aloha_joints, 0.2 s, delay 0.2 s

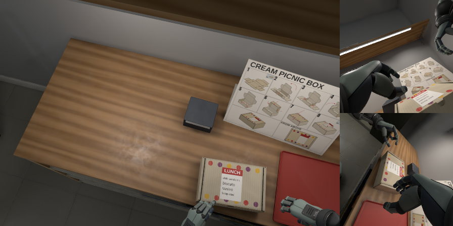R joints 145 38 22 99 16 -40 -83, 509 -224 1041, -3 -7 -100, 42 91 -8, 42, tips 13 12 105, 18 67 105, 4 67 105, -11 67 102. L joints 45 37 83 130 -72 28 -146, 472 22 1016, 74 -53 -41, -52 -8 -85, 15, tips 13 -20 104, 13 -59 105, 6 -37 62, -9 -34 55. Torso joints 735. Base. Camera 395 145 1952, 36 9 -93, 25 -97 0
[0.791, 0.651, 1.448, 2.264, -1.253, 0.483, -2.548, 0.18, 0.013, -0.020, 0.104, 0.013, -0.059, 0.105, 0.006, -0.037, 0.062, -0.009, -0.034, 0.055, 2.532, 0.662, 0.388, 1.720, 0.285, -0.697, -1.455, 0.52, 0.013, 0.012, 0.105, 0.018, 0.067, 0.105, 0.004, 0.067, 0.105, -0.011, 0.067, 0.102, 0.735, 0.000, 0.000, 0.000]

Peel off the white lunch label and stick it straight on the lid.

[0.790, 0.649, 1.448, 2.264, -1.255, 0.483, -2.552, 0.19, 0.013, -0.020, 0.104, 0.013, -0.059, 0.105, 0.005, -0.036, 0.062, -0.009, -0.034, 0.055, 2.562, 0.685, 0.356, 1.709, 0.303, -0.733, -1.493, 0.52, 0.012, 0.012, 0.105, 0.018, 0.067, 0.105, 0.004, 0.067, 0.105, -0.011, 0.068, 0.102, 0.735, 0.000, 0.000, 0.000]
